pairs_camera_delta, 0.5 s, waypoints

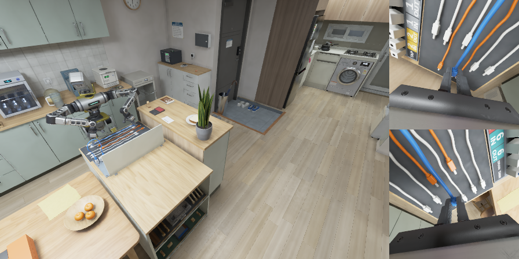R -965 135 1631, -17 93 33, 49 37 -79, 13. L -661 -55 1885, 28 65 70, -85 -17 50, 13. Base. Camera 1151, 0 -80 -60

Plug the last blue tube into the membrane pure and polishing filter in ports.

R: position x=+25 y=-11 z=-31 rotation rx=+4.9 ry=+30.9 rz=-13.5 grip=-12 | L: position x=+10 y=-4 z=-41 rotation rx=-28.7 ry=-15.9 rz=-5.1 grip=-13 | base forward=+0 left=+0 turn_left=+0.0
